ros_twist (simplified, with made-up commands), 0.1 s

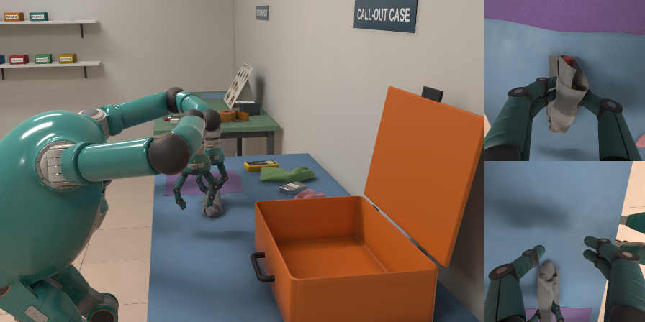R 419 -135 889, 0 0 -100, -100 0 0, 60, tips 0 -39 146, 12 38 147, -12 38 147. L 482 93 846, 0 0 -100, 100 0 0, 10, tips 0 14 144, 12 -13 145, -12 -14 146. Base. Camera 346 -1591 1419, 13 95 -27, 99 -14 -1

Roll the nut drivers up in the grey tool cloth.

right_twist: {linear: {x: 0.000, y: 0.000, z: 0.000}, angular: {x: 0.00, y: 0.00, z: 0.00}}
right_gripper: {position: 0.060}
right_thumb: {thumb_x: 0.000, thumb_y: 0.000, thumb_z: 0.000}
right_index: {index_x: 0.000, index_y: 0.000, index_z: 0.000}
right_middle: {middle_x: 0.000, middle_y: 0.000, middle_z: 0.000}
left_twist: {linear: {x: 0.034, y: 0.002, z: -0.025}, angular: {x: 0.00, y: 0.00, z: 0.00}}
left_gripper: {position: 0.006}
left_thumb: {thumb_x: 0.000, thumb_y: 0.000, thumb_z: 0.000}
left_index: {index_x: 0.000, index_y: 0.000, index_z: 0.000}
left_middle: {middle_x: 0.000, middle_y: 0.011, middle_z: 0.007}
cmd_vel: {linear: {x: 0.000, y: 0.000}, angular: {z: 0.00}}
